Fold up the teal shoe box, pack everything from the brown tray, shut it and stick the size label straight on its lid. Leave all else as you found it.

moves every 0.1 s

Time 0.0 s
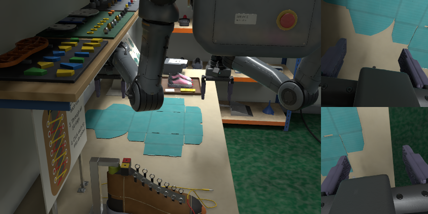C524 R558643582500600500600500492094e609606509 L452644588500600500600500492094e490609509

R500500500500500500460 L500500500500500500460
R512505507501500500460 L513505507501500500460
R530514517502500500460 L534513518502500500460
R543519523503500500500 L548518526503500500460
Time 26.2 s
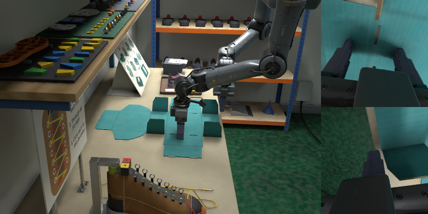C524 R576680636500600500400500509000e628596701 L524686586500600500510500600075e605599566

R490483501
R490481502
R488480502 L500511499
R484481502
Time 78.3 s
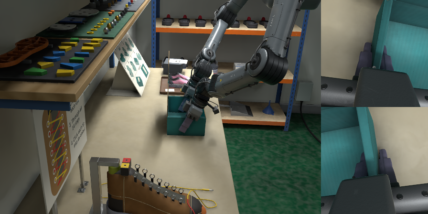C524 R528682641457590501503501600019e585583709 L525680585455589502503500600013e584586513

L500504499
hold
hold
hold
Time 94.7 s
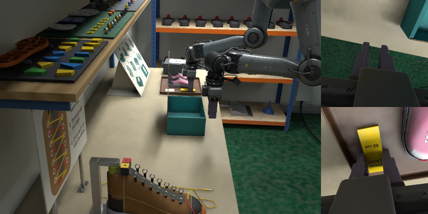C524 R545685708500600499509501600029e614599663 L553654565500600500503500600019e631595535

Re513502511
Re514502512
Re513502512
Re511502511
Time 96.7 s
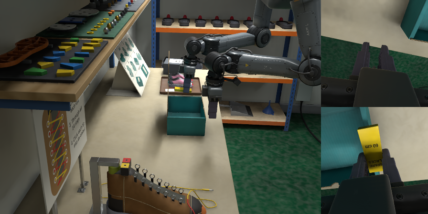C524 R532659640490599500504500600028e619600676 L553654565500600500503500600019e631595535

R488527465
R494540481
R498547494
R500543500
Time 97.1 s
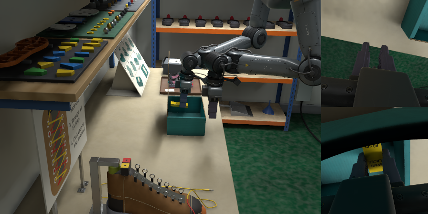C524 R528675630490600500504500600028e613599666 L553654565500600500503500600019e631595535

R501533501
R500520501
R500508501
hold
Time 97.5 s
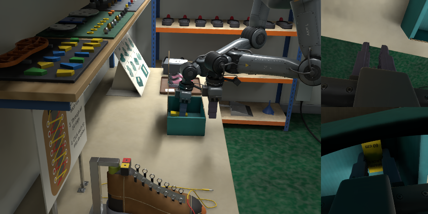C524 R528684630490599500504501600028e611598663 L553654565500600500503500600019e631595535

hold
R500500500500500500518
hold
hold
hold
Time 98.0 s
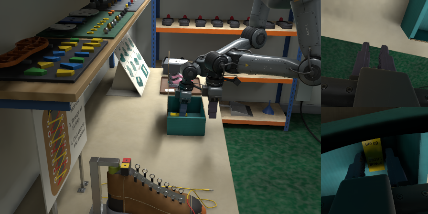C524 R528684630490599500504501600045e611598663 L553654565500600500503500600019e631595535

hold
hold
R501493500
R503472501
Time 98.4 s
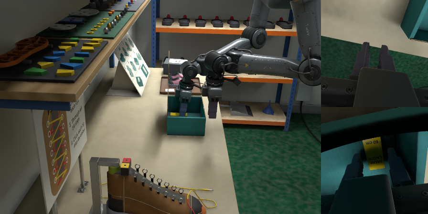C524 R529681630490599500504501600046e612598663 L553654565500600500503500600019e631595535

R505452501
R506445502
R505452511
R500473536500499498500
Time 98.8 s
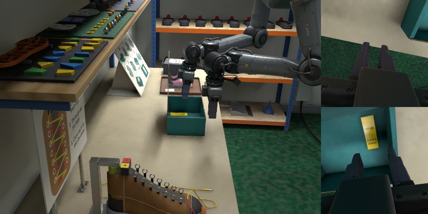C524 R531660634489599499503501600046e616600672 L553654565500600500503500600019e631595535

R496494560500498497500
R494505572500498497500
R492508573501499497500
R488509572501499497500
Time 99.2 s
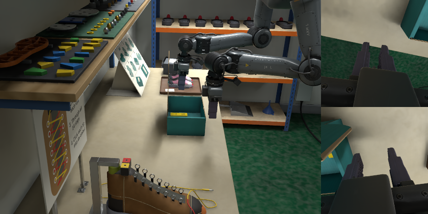C524 R528662665494600500501500600046e620600675 L553654565500600500503500600019e631595535

R485509572500498497500
R482509571500498497500
R480509571501498497500
R479509570501499498500
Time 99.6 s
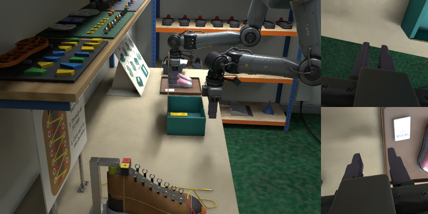C524 R520666697499600499498501600046e610599676 L553654565500600500503500600019e631595535

R481507561501499498500
R490504534
R497501509
hold
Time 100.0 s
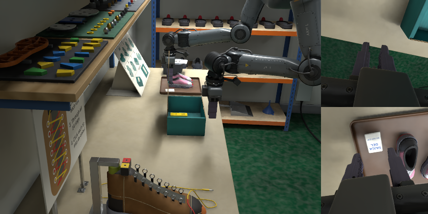C524 R516668709501600499497501600046e600597682 L553654565500600500503500600019e631595535

hold
R500519500
R501538498500501501500
R502540498
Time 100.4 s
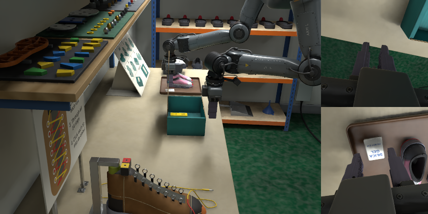C524 R516678709500600500498500600046e599596682 L553654565500600500503500600019e631595535

R501531499
R500517500
hold
hold
R500500500
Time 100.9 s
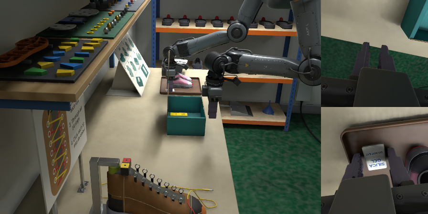C524 R517685709500600500498500600046e596595683 L553654565500600500503500600019e631595535

R500500500501500500460
R500500500501500500460
R500500500500500500460
hold
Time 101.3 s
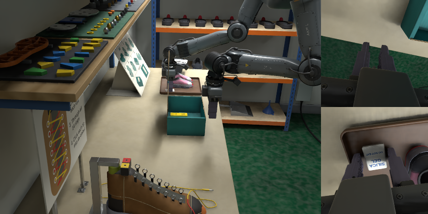C524 R517685709500600500498500600043e597595683 L553654565500600500503500600019e631595535

R499500500500500500460
R500500499500500500490
R500497500500500500490
R500478500500500500490
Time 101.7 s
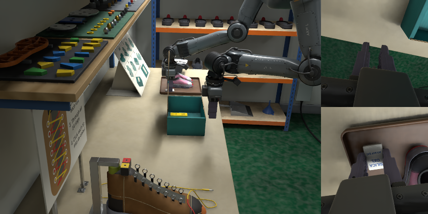C524 R516684709500600500498500600030e597595683 L553654565500600500503500600019e631595535

R500457500500500500490
R502448495
R505450487
R513464468
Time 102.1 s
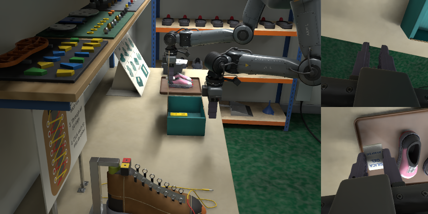C524 R517663706499600501498499600030e604598681 L553654565500600500503500600019e631595535

R521481448500502499500
R525493437
R525498435499502500500
R525500435499502500500
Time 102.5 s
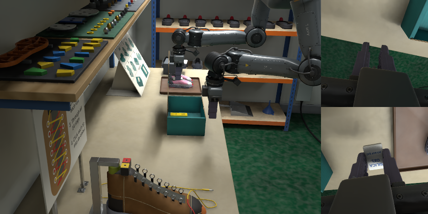C524 R527658681499600501500499600030e618600677 L553654565500600500503500600019e631595535

R526501435499502500500
R524501435500502500500
R522500435
R518500437499501499500
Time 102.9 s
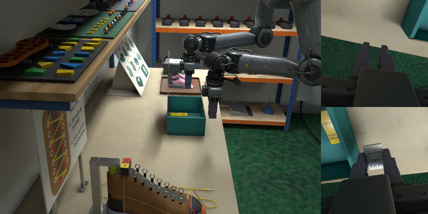C524 R537658652499600501503499600030e624600678 L553654565500600500503500600019e631595535

R514502440
R510516451
R507531466
R504543483
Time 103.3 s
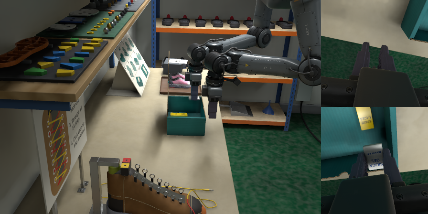C524 R542665630500600500504500600030e620600673 L553654565500600500503500600019e631595535

R501548494
R500542500
R500530501
R500516501
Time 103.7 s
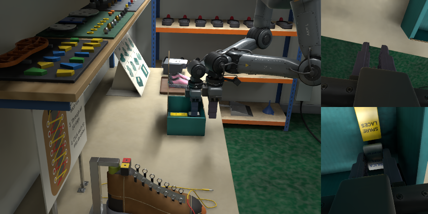C524 R542683629500600500504500600030e619599667 L553654565500600500503500600019e631595535

R500505501
hold
hold
R500500500500500500516
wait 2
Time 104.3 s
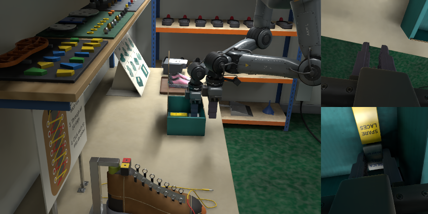C524 R542685629500600500504500600030e619599666 L553654565500600500503500600019e631595535

hold
hold
hold
R500497500
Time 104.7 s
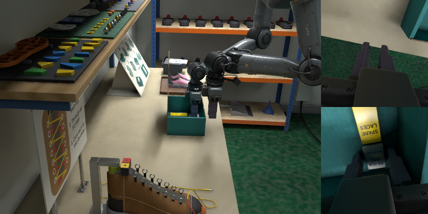C524 R542684629500600500504500600046e619599666 L553654565500600500503500600019e631595535

R500479500
R500459500
R500451501
R500453504
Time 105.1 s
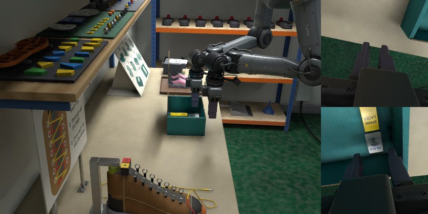C524 R542667629499600500504500600046e621600671 L553654565500600500503500600019e631595535

R497463520
R495476539
R493491554
R492502562
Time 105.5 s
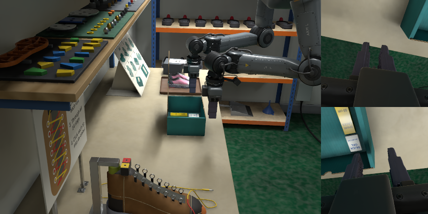C524 R540658644500600500504500600046e624600677 L553654565500600500503500600019e631595535

R492505565
R492505565
R492506565
R491506566501499500500
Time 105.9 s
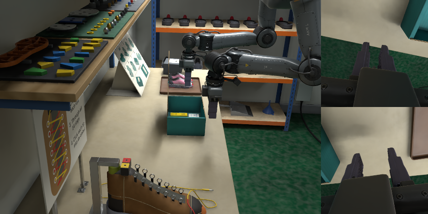C524 R537661677500600499503501600046e627600676 L553654565500600500503500600019e631595535

R491505566
R491505565
R491505565
R491505565
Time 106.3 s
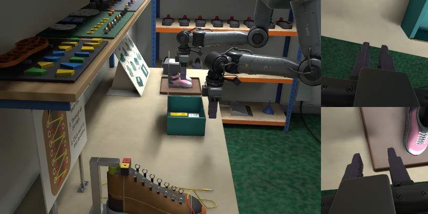C524 R533664706500600500503500600046e620600676 L553654565500600500503500600019e631595535

R492505566
R493504561
R495502537
hold
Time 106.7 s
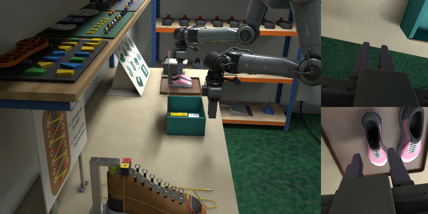C524 R531665727500600500503500600046e610599683 L553654565500600500503500600019e631595535

R500501499
hold
R500501500500500500512
R500507500
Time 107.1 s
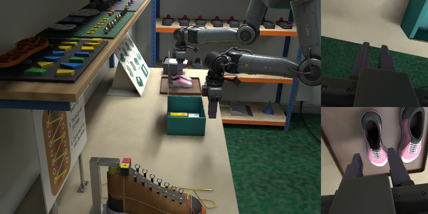C524 R531666727500600500503500600046e610599683 L553654565500600500503500600019e631595535

R499515500
R499524501
R500531501
R500532500
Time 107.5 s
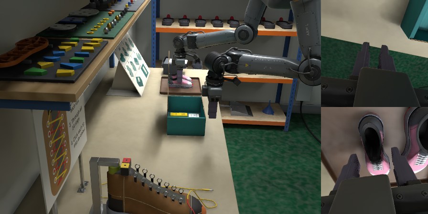C524 R531677727500600500503500600058e607598684 L553654565500600500503500600019e631595535

R500527500e492498501
R500515500e495499499
Re499500499
hold
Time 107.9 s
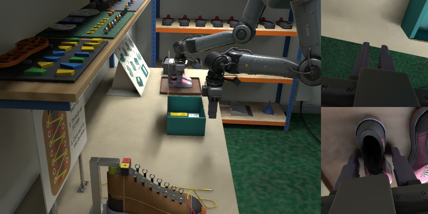C524 R531683727500600500503500600058e605598685 L553654565500600500503500600019e631595535

R500500500
R500500500501500500460
R500500500501500500460
R500500500500500500460
hold
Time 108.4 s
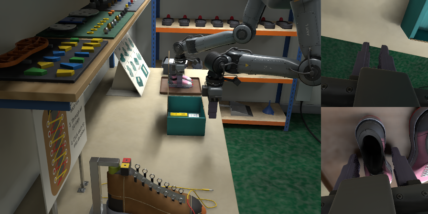C524 R531683727500600500503500600058e605598685 L553654565500600500503500600019e631595535

hold
hold
hold
R500500500500500500460
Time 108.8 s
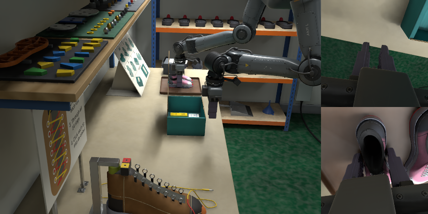C524 R531683727500600500503500600044e605598685 L553654565500600500503500600019e631595535

R500500500500500500490
R500500500500500500490
R500496500500500500490
R500477500
R500457500
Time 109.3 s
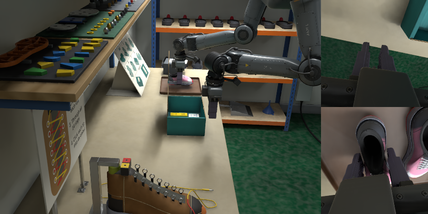C524 R531676727500600501503499600044e607598684 L553654565500600500503500600019e631595535

R500448497500498500500
R499450490500495500500
R499462473500486500500
R499476456501477501500
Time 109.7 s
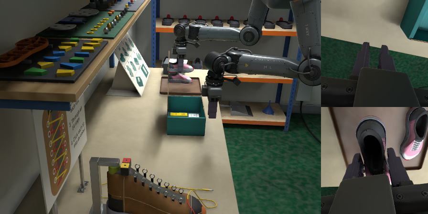C524 R530657719499600502487498599044e613599681 L553654565500600500503500600019e631595535

R499490446502472502500
R499498445502471502500
R499500445501471502500
R498500444501471502500
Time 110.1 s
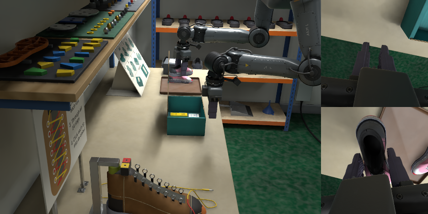C524 R529655694494600503446494584044e621600678 L553654565500600500503500600019e631595535

R498500444502471502500
R498500445502471502500
R498500445501471502500
R498500444501471502500
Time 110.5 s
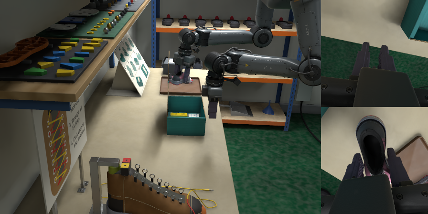C524 R528655669490599503415490552044e624600679 L553654565500600500503500600019e631595535

R498500444502471502500
R498500444502472502500
R496499441501474501500
R495499437501477501500
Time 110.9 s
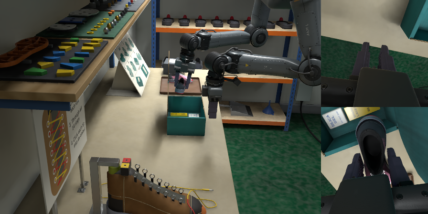C524 R527655643487599501402487513044e618600680 L553654565500600500503500600019e631595535

R494499436501486501500
R493500438500494501500
R492500437
R492502440
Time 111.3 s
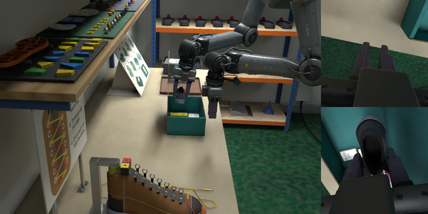C524 R524655615486599501401486504044e604598673 L553654565500600500503500600019e631595535

R493516453
R496532469
R499544486
R499549497
